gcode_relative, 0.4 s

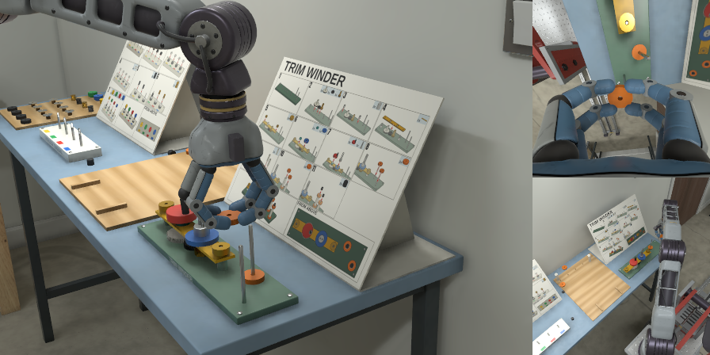R -238 -422 953, 1 0 -100, -16 -99 0, 11, tips 19 -15 131, 18 12 131, -18 12 131, -18 -14 131. Base. Camera -1006 -37 1335, 81 -47 -35, -51 -86 -4

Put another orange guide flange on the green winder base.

G91 G1 X-24.2 Y-2.7 Z-11.5 A-0.2 B-0.2 C-0.2 S0.0
